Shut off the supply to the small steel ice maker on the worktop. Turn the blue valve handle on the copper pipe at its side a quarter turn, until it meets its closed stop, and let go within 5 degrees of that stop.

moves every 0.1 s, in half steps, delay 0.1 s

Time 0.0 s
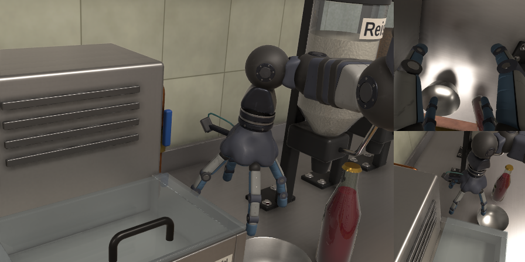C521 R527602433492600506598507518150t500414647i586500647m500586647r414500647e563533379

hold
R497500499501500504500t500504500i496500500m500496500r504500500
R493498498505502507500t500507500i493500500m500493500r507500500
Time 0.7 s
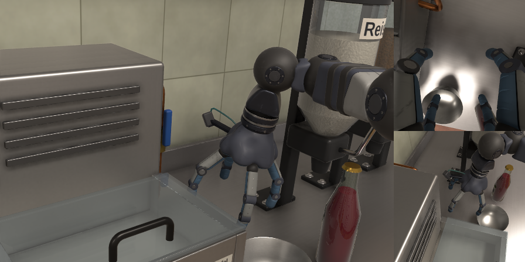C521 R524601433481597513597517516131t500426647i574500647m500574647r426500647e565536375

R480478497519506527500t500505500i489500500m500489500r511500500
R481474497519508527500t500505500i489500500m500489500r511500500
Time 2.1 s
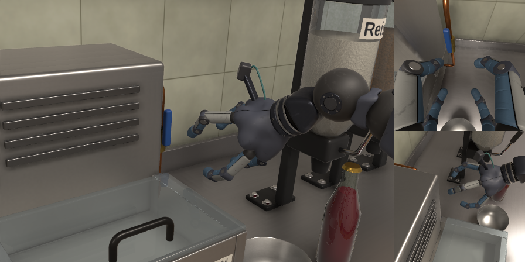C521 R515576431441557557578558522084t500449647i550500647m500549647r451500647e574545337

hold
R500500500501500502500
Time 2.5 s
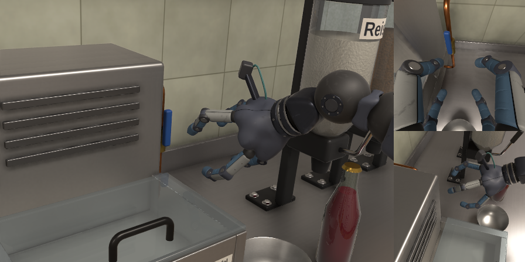C521 R515575431441556558578559523086t500449647i551500647m500551647r449500647e574545335

R493496505500498500500
R485492510499496498500
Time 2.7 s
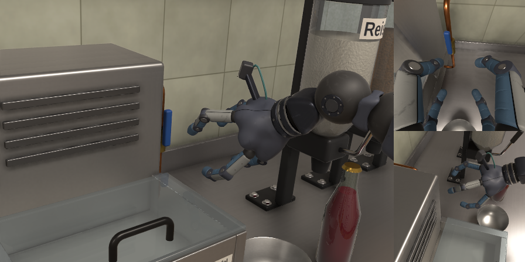C521 R515575431441556558578559523086t500449647i551500647m500551647r449500647e574545335

R474488517499494498500
R468488521499492498500
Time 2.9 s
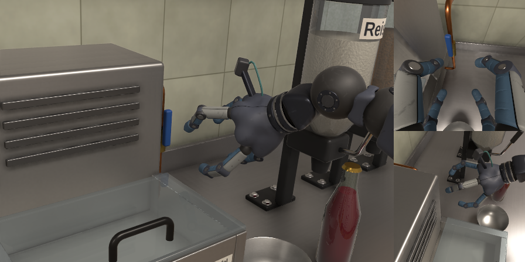C521 R513574432440556557578558524086t500449647i551500647m500551647r449500647e574545337

R468490523499492498500
R474494521497494499500
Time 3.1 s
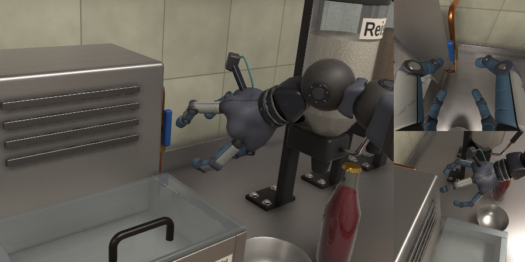C521 R509573435439557555577558526086t500449647i551500647m500551647r449500647e573545342

R482498515498496501500
R489498511500496500500
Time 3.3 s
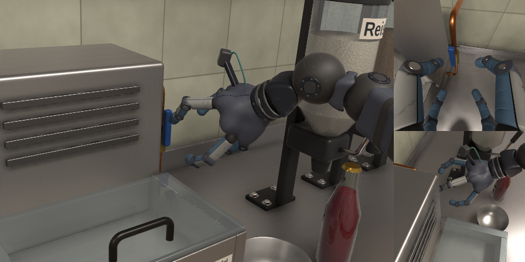C521 R506572437438557553577558527086t500449647i551500647m500551647r449500647e572545346

R494498507
hold
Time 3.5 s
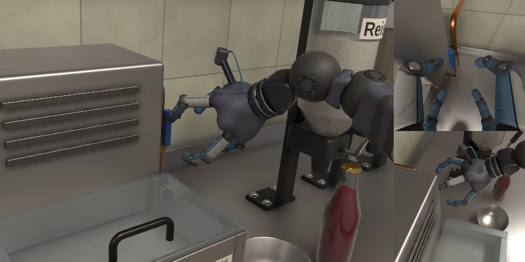C521 R505572438437557553577558529086t500449647i551500647m500551647r449500647e571544348

hold
hold
R493502505
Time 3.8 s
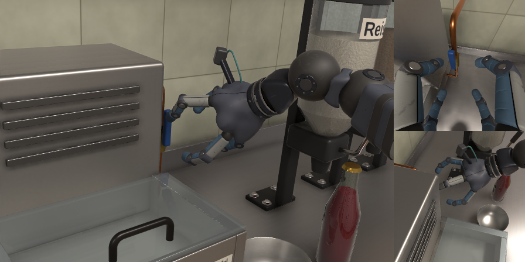C521 R505572438437557552577558529086t500449647i551500647m500551647r449500647e571544349

R485504510
R480506514
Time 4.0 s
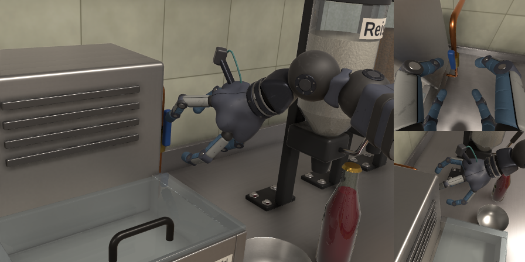C521 R505572438437557553577558529086t500449647i551500647m500551647r449500647e571544349

R481508518
R488508518
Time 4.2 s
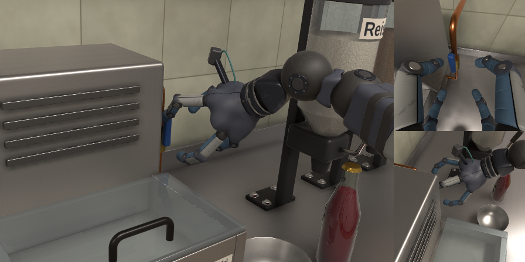C521 R502573440437557552576558529086t500449647i551500647m500551647r449500647e570544351

R498506518
R508502514
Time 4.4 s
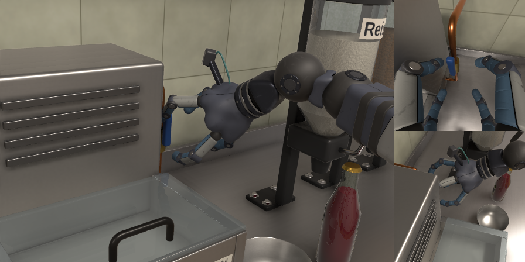C521 R501574442437557552576558529086t500449647i551500647m500551647r449500647e569544353

R513498512
R518498512500502500500
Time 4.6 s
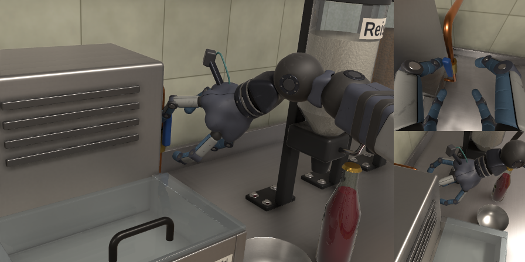C521 R501574443437557552576558529087t500448647i551500647m500551647r449500647e569543354

R518498514501504502500t500503500
R522498517499508503500t500506499
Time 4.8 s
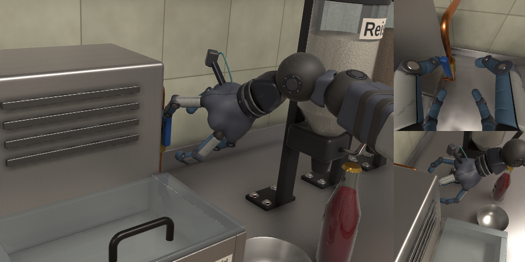C521 R502575444437558552577557529091t500444647i551500647m500551647r449500647e569543354

R524500518499510503500t500509499
R526504518499512503500t500511499
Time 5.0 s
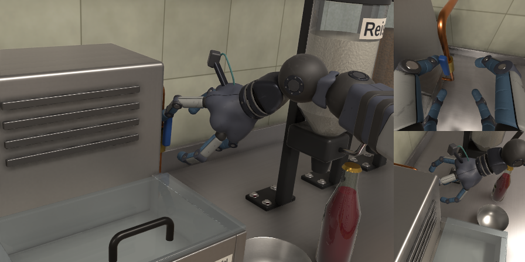C521 R504575445438558553577557528093t500441647i551500647m500551647r449500647e570543354

R526508518498512501500t500514499
R528512517498514501500t500516499
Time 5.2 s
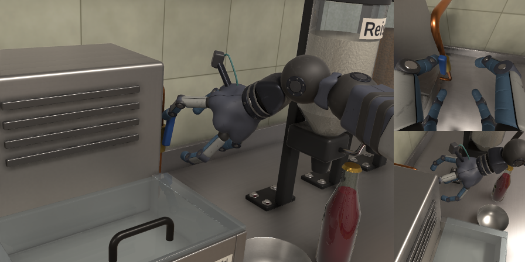C521 R505575445438557554577558527094t500440647i551500647m500551647r449500647e570544353

R527518513498516501500t500518499
R523524510498516501500t500519499
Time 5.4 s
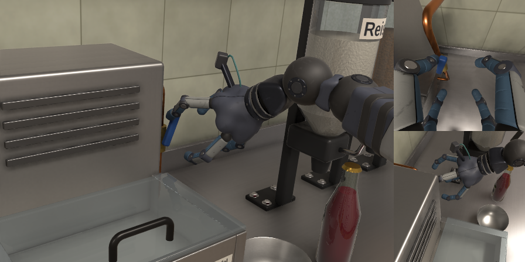C521 R507576447440557556578558525094t500440647i551500647m500551647r449500647e570544353

R521528509497514499500t500521498
R519532505497514497500t500522498
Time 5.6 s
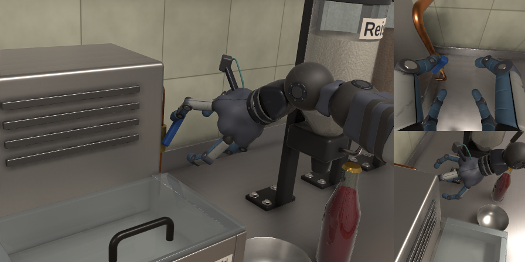C521 R509577448442556560578559521094t500441646i551500647m500551647r449500647e570544351

R518534502497512497500t500522498
R514536499496510495500t500521498
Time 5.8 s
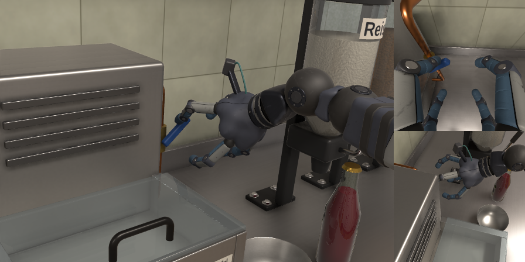C521 R510578449444556561579559518091t500443646i551500647m500551647r449500647e571544350

R511536496496508495500
R508532493t500519497
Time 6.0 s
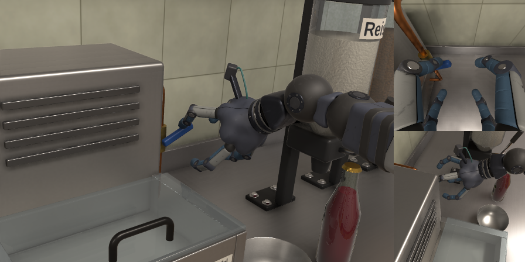C521 R511580449446555563579560515088t500447646i551500647m500551647r449500647e570544349

R505530491t500517497
R505526491t500516497
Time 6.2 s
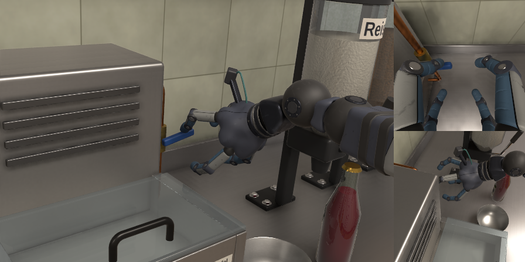C521 R512583450447555564579560513084t500450647i551500647m500551647r449500647e570544348

hold
Rt500514498
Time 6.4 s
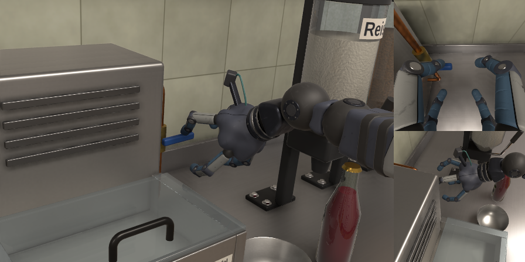C521 R512583450447555565579560513083t500452646i551500647m500551647r449500647e570544348

Rt500513498
hold
Rt500512498
Rt500511498
R505510490t500507499i504500500m500504500r496500500
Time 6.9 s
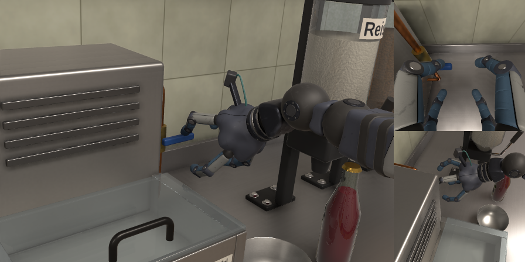C521 R512584450447555565579560513083t500452646i551500647m500551647r449500647e570544348

R506500489t500502500i507500500m500508500r492500500
R508484486t500496501i510500500m500510500r490500500
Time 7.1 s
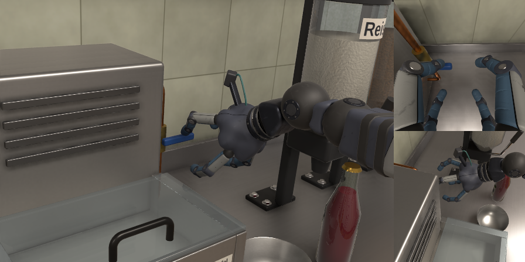C521 R512583450448556564579560512085t500451646i553500647m500553647r447500647e570544348

R508466486t500492501i509500500m500509500r491500500
R510450483501500497500t500488501
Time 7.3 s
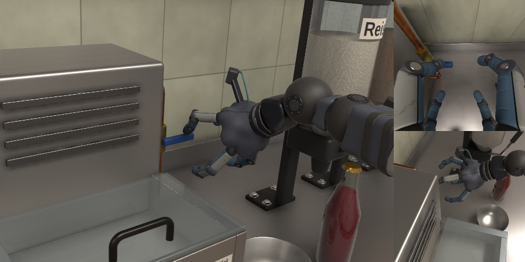C521 R513582448449557564580559512089t500452647i557500647m500557647r443500647e571545348

R518448474t500489500
R524454463
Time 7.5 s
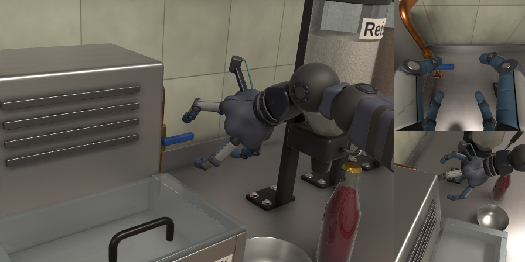C521 R514575446449557564581558512103t500443647i562500647m500562647r438500647e571545346

R527462459t500496499
R525472460
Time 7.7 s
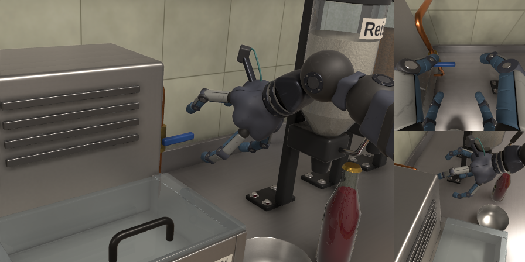C521 R517570441449557564581558512108t500438647i562500647m500563647r437500647e572545343

R521482466
R515490477
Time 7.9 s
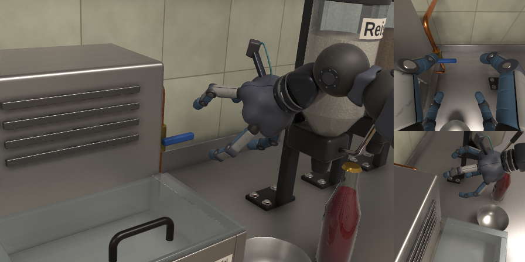C521 R519568438449557564581558512109t500437647i562500647m500563647r437500647e573545339

R508494486
hold
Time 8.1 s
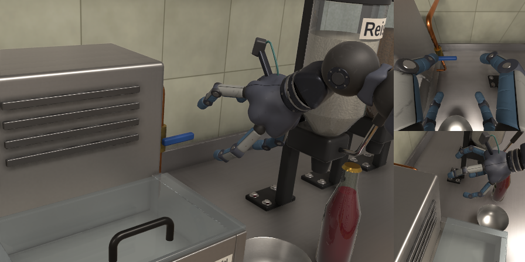C521 R521567435449557564581558512109t500437647i562500647m500563647r437500647e574545337

hold
hold
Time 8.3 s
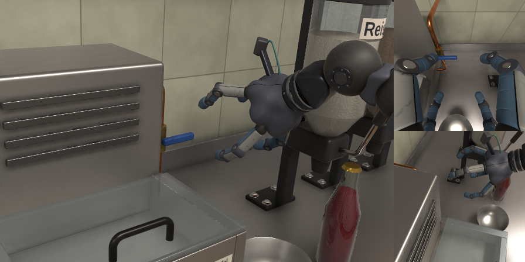C521 R522566434449557564581558512109t500437647i562500647m500563647r437500647e574545336

R500500500
hold
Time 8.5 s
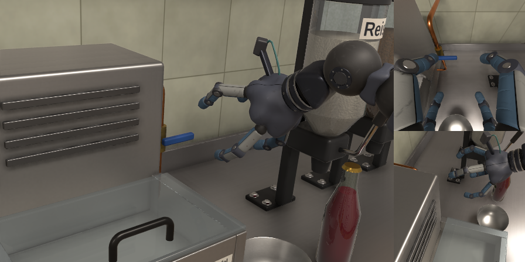C521 R522566435449557564581558512109t500437647i562500647m500563647r437500647e574545336

hold
hold
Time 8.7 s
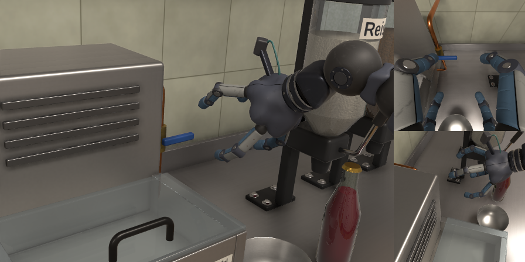C521 R522566435449557564581558512109t500437647i562500647m500563647r437500647e574545336

hold
hold
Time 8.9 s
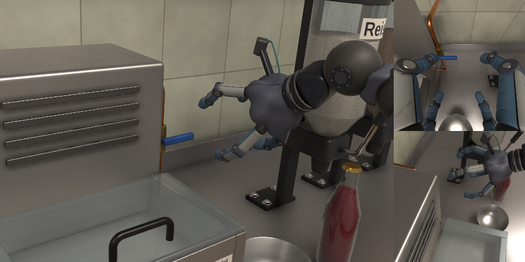C521 R522566435449557564581558512109t500437647i562500647m500563647r437500647e574545336

done
